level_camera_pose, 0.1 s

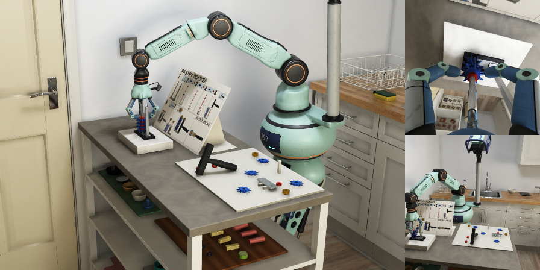R -247 747 2326, 0 100 0, 18 0 -98, 47, tips 0 -32 133, 27 16 132, -27 16 132. Base. Camera 1717, 0 33 94, 100 -1 0
R438687832500600500518500402047t500500500i500500500m500500500 B500500500

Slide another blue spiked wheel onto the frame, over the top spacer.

R438681832500600500518500402048i501501499m499501499
